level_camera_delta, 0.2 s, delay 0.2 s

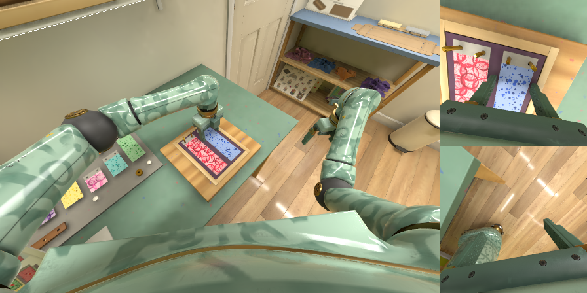R 415 518 343, 0 100 0, 99 0 11, 110. L -42 486 357, 0 100 0, 70 0 72, 65. Base. Camera 533, 0 86 52, 100 0 0

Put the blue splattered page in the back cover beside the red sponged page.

R500500500 L499486500500500500500 B500500500
